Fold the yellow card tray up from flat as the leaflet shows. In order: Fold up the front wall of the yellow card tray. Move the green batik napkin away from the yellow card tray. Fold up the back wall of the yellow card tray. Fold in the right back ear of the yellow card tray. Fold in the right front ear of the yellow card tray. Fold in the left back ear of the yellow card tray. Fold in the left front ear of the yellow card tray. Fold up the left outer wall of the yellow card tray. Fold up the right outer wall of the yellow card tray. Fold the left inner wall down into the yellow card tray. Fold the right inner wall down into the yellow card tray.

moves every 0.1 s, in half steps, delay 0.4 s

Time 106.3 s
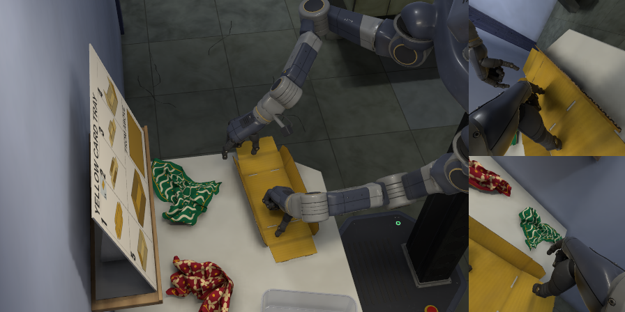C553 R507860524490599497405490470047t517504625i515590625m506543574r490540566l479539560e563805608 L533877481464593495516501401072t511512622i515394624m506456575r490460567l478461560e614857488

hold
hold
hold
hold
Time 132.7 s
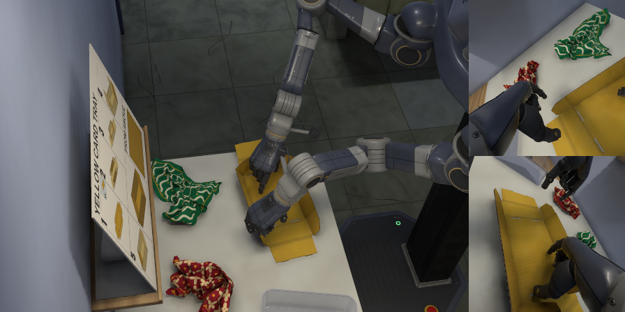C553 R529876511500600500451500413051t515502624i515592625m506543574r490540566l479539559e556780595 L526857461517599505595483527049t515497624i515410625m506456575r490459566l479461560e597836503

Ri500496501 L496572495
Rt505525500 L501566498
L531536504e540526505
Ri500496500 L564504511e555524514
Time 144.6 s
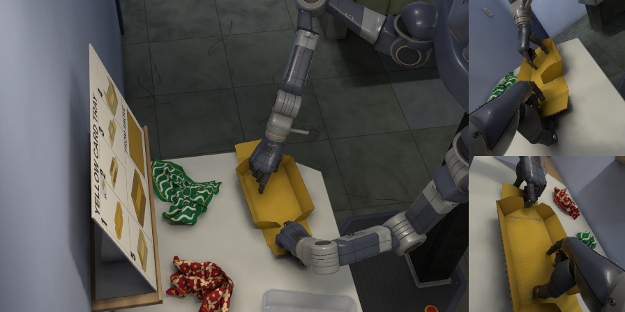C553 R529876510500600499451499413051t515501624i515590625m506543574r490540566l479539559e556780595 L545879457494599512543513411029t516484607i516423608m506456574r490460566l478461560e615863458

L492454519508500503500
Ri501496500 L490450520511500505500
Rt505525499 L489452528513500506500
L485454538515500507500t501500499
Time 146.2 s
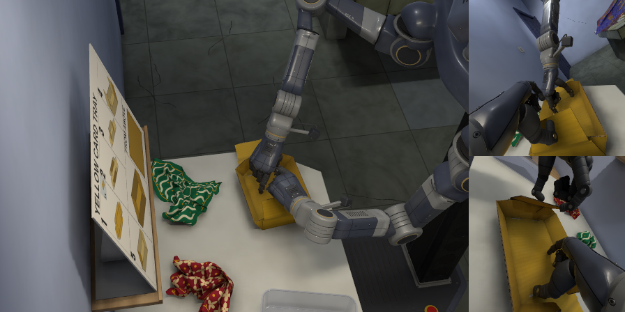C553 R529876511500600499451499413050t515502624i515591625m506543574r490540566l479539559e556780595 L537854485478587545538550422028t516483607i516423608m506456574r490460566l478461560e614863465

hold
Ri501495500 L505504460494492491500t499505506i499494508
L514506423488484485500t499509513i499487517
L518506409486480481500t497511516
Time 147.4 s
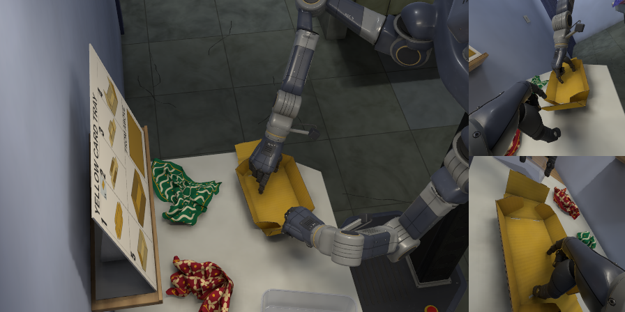C553 R529876510500600499451499413051t515501624i515590625m506543574r490540566l479539559e556780596 L546852451489596524564526427048t516496624i515409625m506456574r490460566l478461560e609860452

L481518559
L479496565
L481492559
L483502548
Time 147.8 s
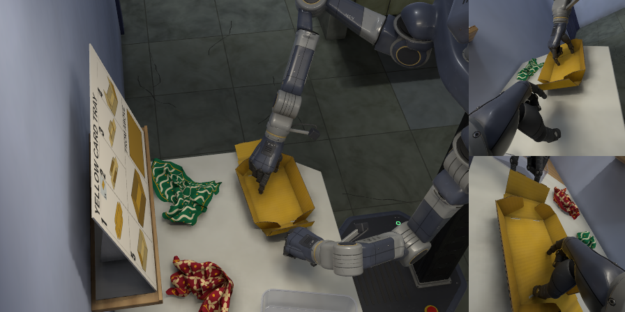C553 R529876510500600499451499413051t515501624i515590625m506543574r490540566l479539559e556780596 L548867447496598517572515432049t515497624i515409625m506456574r490460566l478461560e617863451

L486514541
L488518537500500500500
L487516535
L488512530
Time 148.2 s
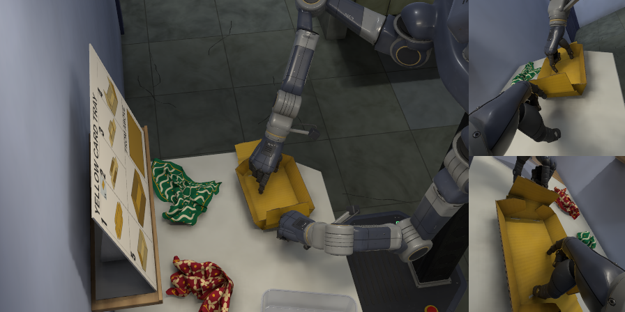C553 R529876510499600499451499413051t515501624i515590625m506543574r490540566l479539559e556780596 L544866460495598517571515432049t515497624i515410625m506456574r490460566l478461560e619864454

L492506519
L502482482i501496500
L510456447
Rt505522500 L510438447
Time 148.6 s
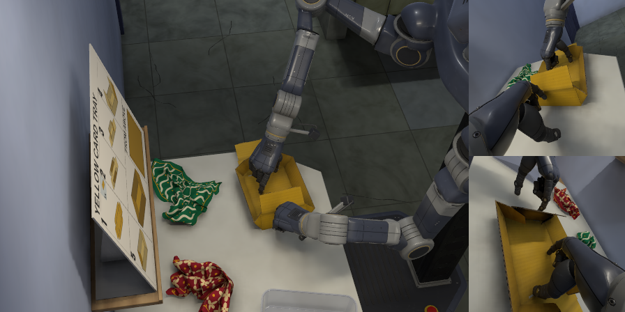C553 R529876510499600499451499413051t515501624i515590625m506543574r490540566l479539559e556780596 L542869468495598517572515432048t515497624i515412626m506456574r490460566l478461560e620865456

L505434467
L500432478i500501500
L498436489
L488460526494510498500
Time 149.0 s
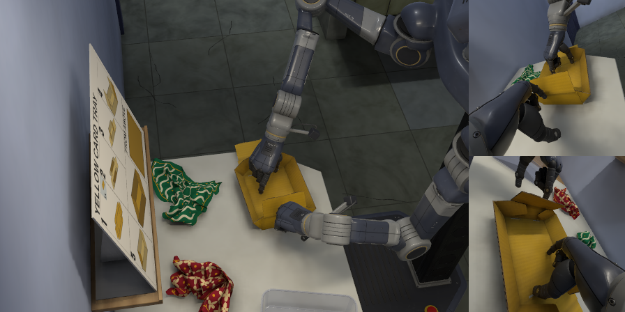C553 R529876510500600499451499413051t515501624i515590625m506543574r490540566l479539559e556780596 L543862463495598517572515432049t515497624i515409626m506456574r490460566l478461560e618864455

L477486569488520497500
L471500589485524497500
L472502591487522498500
L473500590488522500500
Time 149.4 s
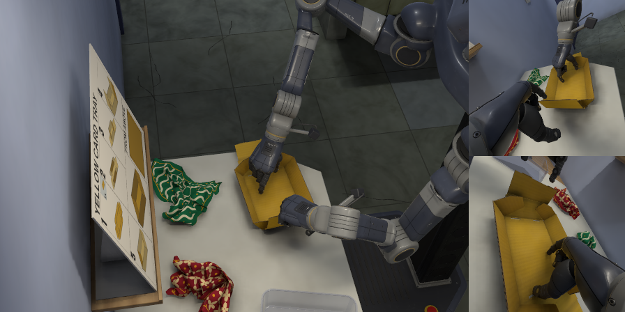C553 R529876510499600499451499413051t515501624i515590625m506543574r490540566l479539559e556780596 L544848460495599516571515431049t515497624i516409626m506456574r490460566l478461560e608860451

L475500582488522500500
L482502550493514500500
L492502516
hold
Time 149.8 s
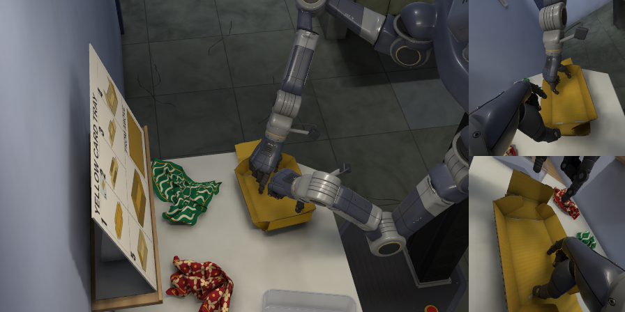C553 R529876510500600499451499413051t515501624i515590625m506543574r490540566l479539559e556780596 L539847479499600506558506419049t515497624i516410626m506456574r490460566l478461560e601856453

hold
Ri500495500
hold
Ri500495501 Li500499500
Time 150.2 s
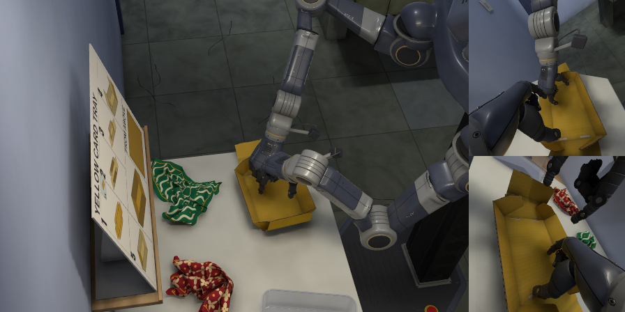C553 R529876510500600499451499413051t515501624i515590625m506543574r490540566l479539559e556780595 L536847488499600501551501414049t515497624i516410626m506456574r490460566l478461560e596853456

Lt500504500i502495500m499499511
Lt500509500i505491500m499486535
Lt500513499i506490500m499463547
Rt505521500 Lt500511499i506490499m501443538
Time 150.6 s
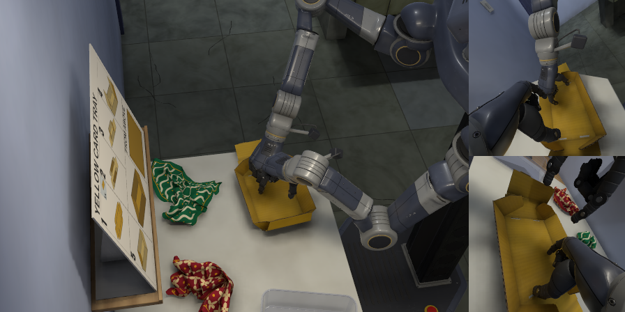C553 R529876510500600500451499413051t515501624i515590625m506543574r490540566l479539559e556780595 L536847488499600502551502414049t515497624i516410626m506456574r490460566l478461560e596853456

Lt500507499m501456517
Li502497499m501473502
Lm501488499
Ri500495500
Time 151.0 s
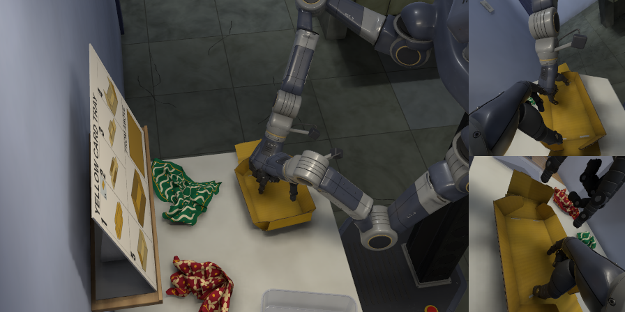C553 R529876510499600499451499413051t515501624i515590626m506543574r490540566l479539559e556780596 L536847488499600502551502414076t515508624i521399626m505434617r490460566l478461560e596853456

hold
hold
L496540502t500487502i500508501m500508500
L493578507t500485502i500512501m500512500
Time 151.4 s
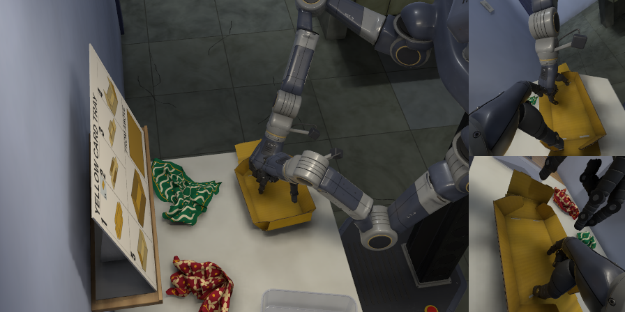C553 R529876510499600499451499413051t515501624i515590626m506543574r490540566l479539559e556780596 L536847488499600502551502414096t515512623i524396625m506395626r490460566l478461560e596853456

Ri501495501 L495592508t500487501i500510500m500511500
L496588507t500497499m500504499
L498584506t500498500i500499499m501504500
L502578508t500498500i500499500m503501500
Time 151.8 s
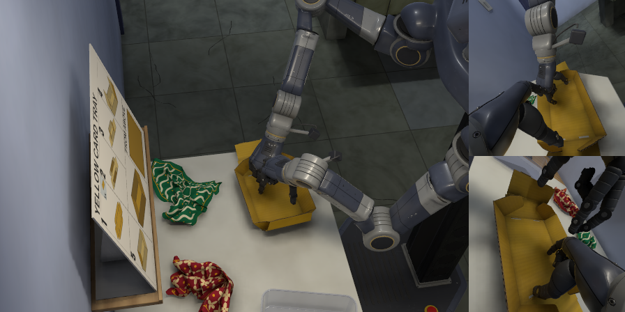C553 R529876510500600499451499413051t515501624i515590625m506543574r490540566l479539559e556780595 L536852488499600502551502414091t515506624i523401627m507398626r490460566l478461560e598854456

L502562511t500499500i500502500m502496501
Rt504519501i500493500 L501544513m502490501
L500536514m504489500
Rt505518501 L502532516m506489499
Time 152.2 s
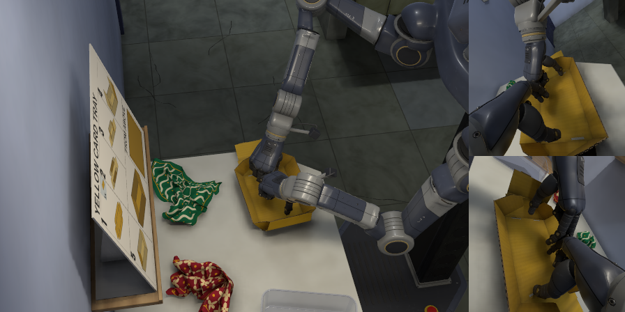C553 R529876511499600499451499413050t515502624i515591626m506543574r490540566l479539559e556780596 L535869488498600503553503415070t515498625i523408626m503417625r490460566l478461560e608860457

Ri501493499 L502530516m507490498
R496536502 L504536517m507490498
R496496499 L504536517t499499500m506491498
R496454499499496502500 L505536515494510494500m506492498
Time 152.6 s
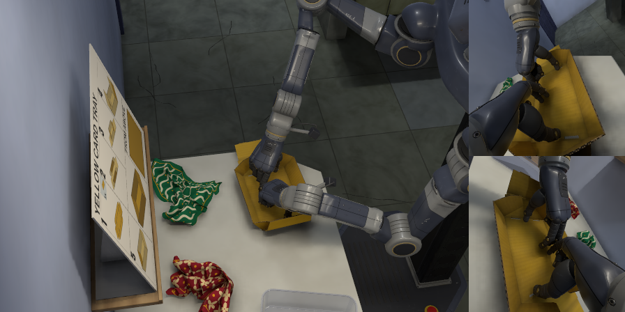C553 R529876511500600499451499413049t515503624i514591626m506543574r490540566l479539559e556780596 L535875487497600505554506416070t515497624i523410626m502414626r490460566l478461560e613862457

R493432500493488503500t500503500i502502499e522474529 Lt500496501m505495499
R498432511493478503500t497488500i502508499e530508553 Lt499494501m504497499
R497450527494474501500t496485499i502511499e537546572 Lt499490501i500501500m500502500
R487468549494470501500t497488499i500507500e543570573 Lt500483501i501504500m497509500r500499498l501500498
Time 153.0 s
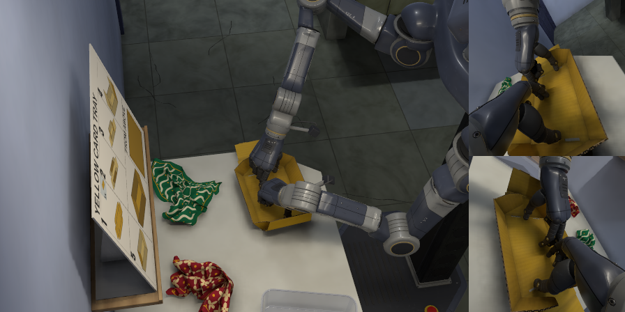C553 R529875513501600500450501413030t519517625i514579625m506543574r490540566l479539559e556779597 L534875488498600503554503416077t515501624i523410626m506407625r490460566l478461560e612862457

R483484563493466503500t499496497i499499493 Lt501475500i501509500m497513500r500500497
R480498568493464503500t500506491i499489483 Lt501473500m498511500l501500497
R480510568493466500500t500511483i500489484 Lt501476500m499506500r500500497
R483518567493466500500t500509485i500497492e525564516 Lt501482501i502506501m499501501r500500497l501500498
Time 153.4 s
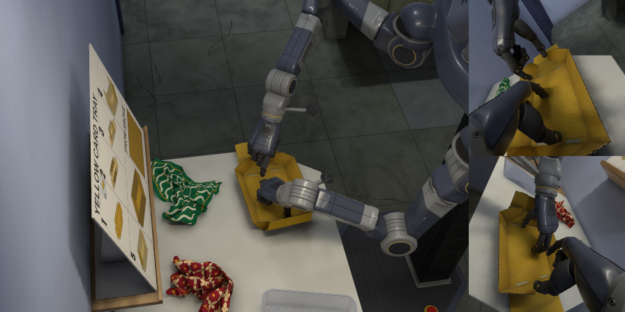C553 R528862517500600496464496407043t516507625i517588624m506543574r490540566l479539559e563780607 L534876489499600501552501415079t515502624i521411625m509406624r490460566l478461560e611862457

R484528566493466503500t499502492i500499497e516550505 Lt501487501i502503501m500497501r500500497l500500498
R484542561494470501500t499498501i500500499e508544498 Lt501490501i502502501m500496501r500500497l500500498
R487544546497476501500t500503501i501495498m500500498r500500499l500500499 Lt500491500i502500500m500495500l500500498
R493524522t500502498i500499500m500501500r499500500l500500501 Lt500493501r499499499l500499499
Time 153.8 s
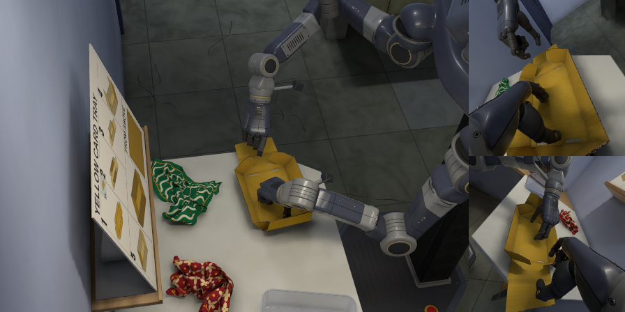C553 R523862531501599490489490401031t516514613i516577609m506543574r490540566l479539559e572798619 L534876489499600501552501415070t515500624i522412625m506417624r490460562l479461556e611862457

R498508503500496500500i500501500m500500501 Lt500494501i502499500m500496501r499498501l500499500
Rm500500501r500500501 Lm500497501r500499502l500500501
Lt500494501m500497501r500500503l500501502
R500500500 Lt500495500i501498500l501501502
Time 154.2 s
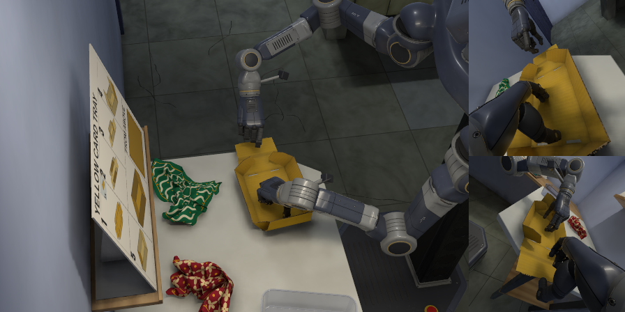C553 R520869543502599486509486401029t516516609i516576607m506543573r490540565l478539559e574808619 L534876489499600501552501415071t515500624i522412625m506415625r490460559l479460554e611862457

Lr500500502l501500502
R499514502488500500500 Lr500500502l501500502
R498530503474500500500 Lm500496501r500500502l500500502
R498540506465502499500
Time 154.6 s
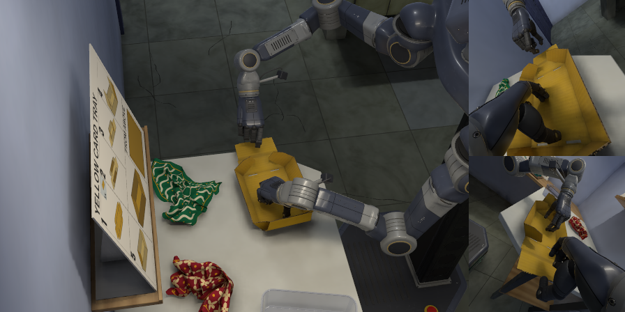C553 R521869543502599486510486402029t516517607i516578607m506544574r490540566l478539560e574809619 L534876489499600501552501415072t515500624i522412625m506414625r490459561l478460555e611862457

R497540505466500497500e521564485 Lr500500501
R504528483e505534484 Lt500496501
R511508457502500501500e494506491
R511484454518500502500e484472502
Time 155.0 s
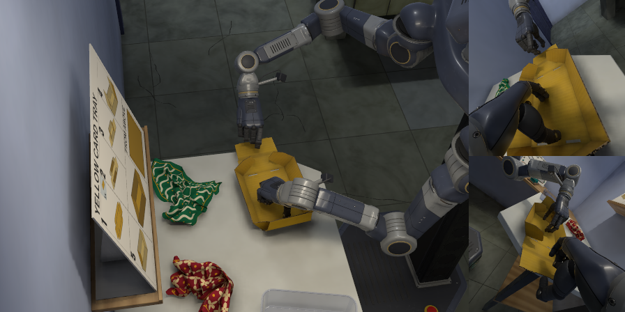C553 R520874543502595470509470405029t516517607i516578607m506544574r490540566l478539560e578819618 L534876489499600501552501414072t515500624i522412625m506413625r490459564l479461558e611862457

R508464469528500501500e473440509
R509456468525500502500e471438505
R512456453513500502500e477450499 Lr500500501
R515456448500500500500 Ll500500501
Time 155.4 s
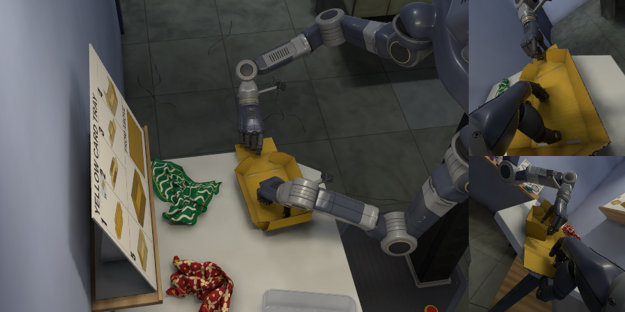C553 R522877538503594465510465407029t516517607i516578607m506544574r490540566l478539560e579823616 L534876489499600501552501414072t515500624i522412625m506414625r490459564l479461558e611862457

R514456449488500500500
R513460451482500498500
R514468449481500497500t501500500
R514476449479500499500e501522491
